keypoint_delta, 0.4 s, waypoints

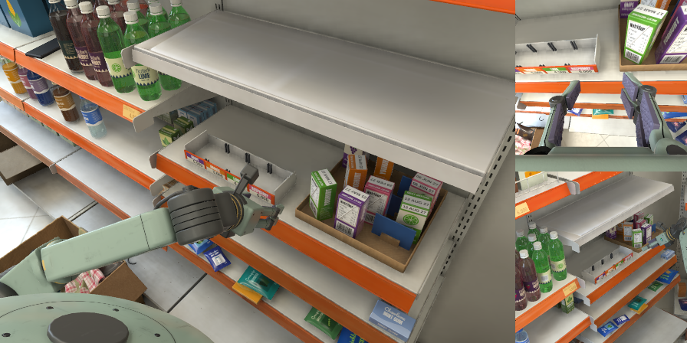R -17 564 527, 35 65 68, 82 14 -56, 64. Base. Camera 1417, -2 67 75, 100 4 0

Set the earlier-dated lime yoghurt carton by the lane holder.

R540478490569456509557431491 B500500500
